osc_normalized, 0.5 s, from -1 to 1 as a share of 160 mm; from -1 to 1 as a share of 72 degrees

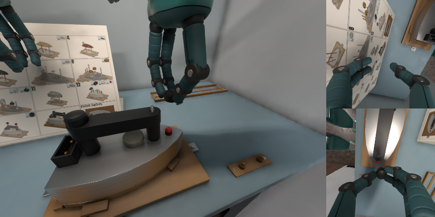R 361 -51 155, -1 0 -100, 93 38 -1, 15, tips 0 -16 145, 12 16 146, -12 15 146. L 476 242 191, 0 0 -100, -93 -36 -1, 40, tips 0 30 146, 12 -27 146, -12 -28 147. Base. Head -8 32. Camera 196 -12 226, 84 -12 -53, -14 -99 0

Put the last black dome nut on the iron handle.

[-0.035, 0.152, 0.075, 0.007, -0.001, 0.357, 0.99, 0.000, 0.000, 0.000, 0.000, 0.000, 0.000, 0.000, 0.000, 0.000, 0.000, 0.000, 0.000, 0.000, 0.000, 0.000, 0.36, 0.000, 0.000, 0.000, 0.000, 0.000, 0.000, 0.000, 0.000, 0.000, 0.000, 0.000, 0.000, 0.000, 0.000]
